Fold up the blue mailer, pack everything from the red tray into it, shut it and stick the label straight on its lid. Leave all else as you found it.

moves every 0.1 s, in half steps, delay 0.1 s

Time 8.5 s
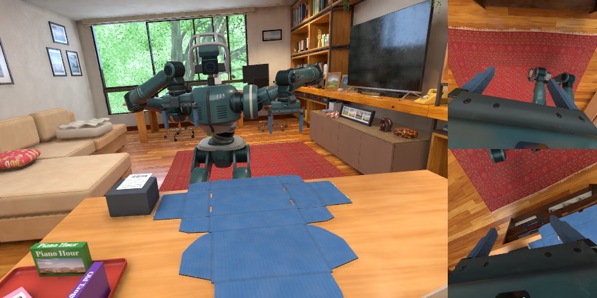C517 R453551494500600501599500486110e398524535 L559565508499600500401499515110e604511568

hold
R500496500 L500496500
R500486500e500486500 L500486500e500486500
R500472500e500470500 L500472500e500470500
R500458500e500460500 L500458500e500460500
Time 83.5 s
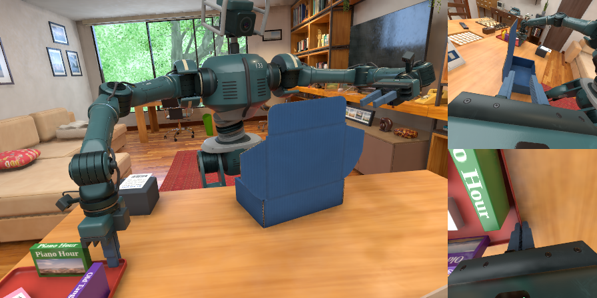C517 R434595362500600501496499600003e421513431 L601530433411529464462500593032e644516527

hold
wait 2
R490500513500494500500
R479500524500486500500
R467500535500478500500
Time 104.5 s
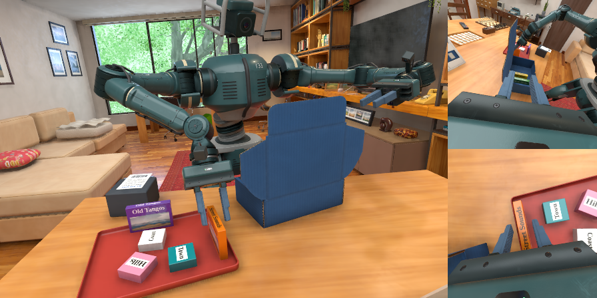C517 R489582372513587452404499472041e422502430 L601530433411529464462500593032e644516527

hold
hold
hold
hold
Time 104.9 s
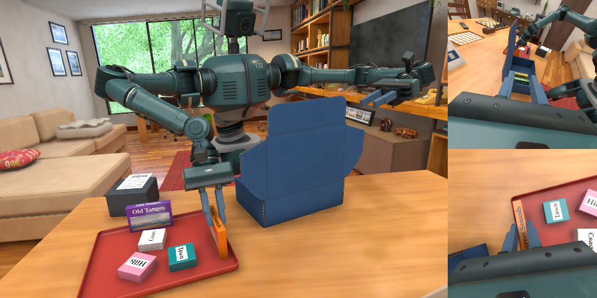C517 R489582372513587452404499472017e422502430 L601530433411529464462500593032e644516527

hold
R500494500
R500472500
R500444500
R499418502
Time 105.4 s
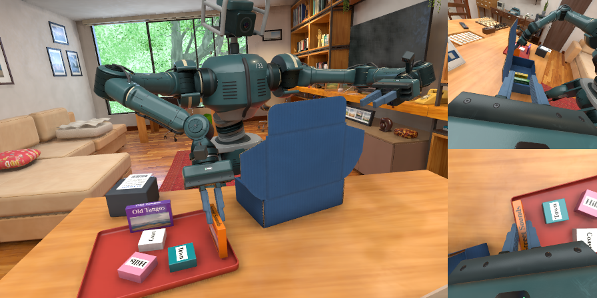C517 R489578372513587452404499473017e420500431 L601530433411529464462500593032e644516527

R499408507
R493422528e475466521
R489446555500498500500e465472528
R485474583
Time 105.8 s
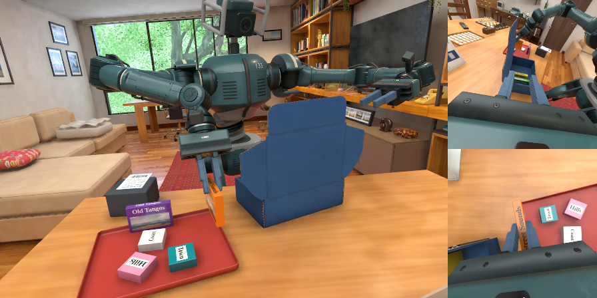C517 R488560377513587452404499472017e414493436 L601530433411529464462500593032e644516527

R491492602500498500500
R526500602500496500500
R568502595501494498500e540484475
R599504571502494501500e582472450
